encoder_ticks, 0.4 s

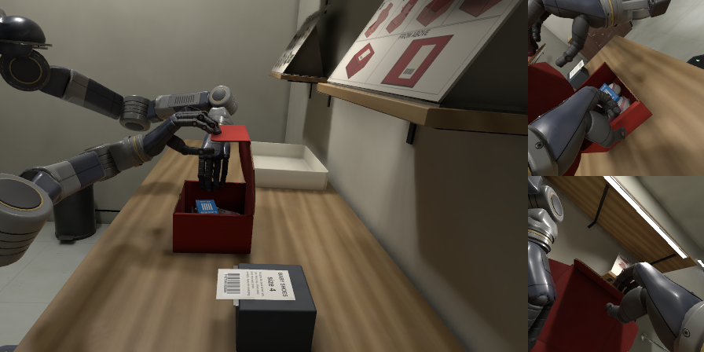R joints 20 58 -100 99 -57 -82 93, 563 11 1029, 97 1 -25, 24 8 97, 32, tips 15 25 124, 21 73 125, 4 72 126, -12 70 121, -28 71 109. L joints 30 69 -62 60 94 -91 -73, 550 133 886, -1 -2 -100, 13 99 -2, 29, tips 15 -24 124, 21 -69 125, 4 -69 125, -13 -69 122, -27 -71 109. Torso joints 517. Base. Camera 599 -745 1193, 11 95 -30, 99 -9 9
2275,2706,907,3176,1398,1116,3105,32,15,25,124,21,73,125,4,72,126,-12,70,121,-28,71,109,2395,2835,1342,2728,3121,1012,1222,29,15,-24,124,21,-69,125,4,-69,125,-13,-69,122,-27,-71,109,517,0,0,2048

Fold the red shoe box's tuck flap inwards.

2299,2709,1009,3312,1640,1102,2959,29,15,25,124,21,67,126,4,70,125,-12,70,121,-27,71,109,2426,2875,1379,2742,3149,981,1360,29,15,-24,124,20,-69,125,4,-69,125,-13,-70,122,-27,-71,109,516,0,0,2048
